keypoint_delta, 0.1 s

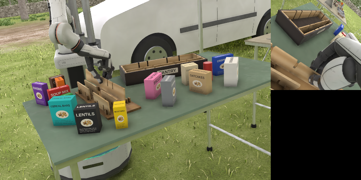R -203 385 1248, 7 100 4, 86 -8 50, 1, tips 21 56 176, 34 78 178, 9 78 178, -14 60 80, -31 59 72. Base. Camera 491, -4 34 94, 99 12 0

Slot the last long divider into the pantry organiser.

R507469501504500503496500498t502521492i498491497m499490495r500500500l501500500
